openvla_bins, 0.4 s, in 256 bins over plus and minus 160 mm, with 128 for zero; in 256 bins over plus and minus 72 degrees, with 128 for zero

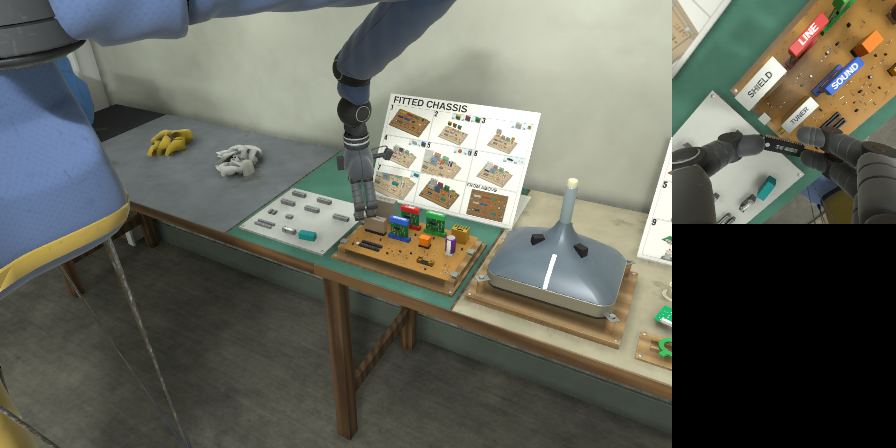R 64 -35 1313, 9 84 54, 15 53 -84, 38, tips 0 -34 159, 15 23 159, -15 31 161. Base. Camera 1520, -6 -85 -53

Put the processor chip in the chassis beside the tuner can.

140 153 101 123 78 95 38 128 129 128 128 127 128 128 126 127 128 128 128
